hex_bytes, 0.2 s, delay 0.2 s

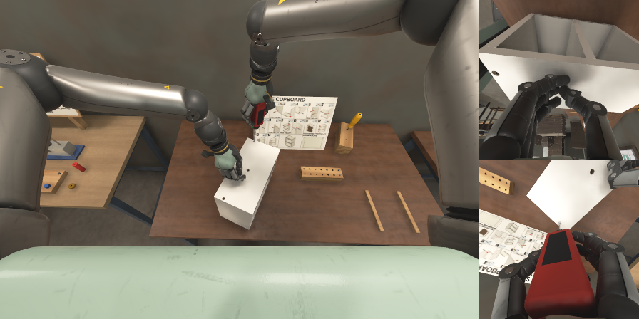R 63 458 483, -1 100 0, -91 0 -41, 36, tips 0 -22 143, 23 27 145, 0 31 146, -23 -14 136. L -5 576 303, 35 93 -14, 39 0 92, 0, tips 0 8 144, 23 7 140, 0 -6 147, -23 -2 145. Base. Head 0 57. Camera 855, 0 84 54, 100 0 0

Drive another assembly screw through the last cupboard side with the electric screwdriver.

800800800800800800D69800800800800800800800800800800800800800800800800800800FFF800800800800800800800800800800800800800800800800800
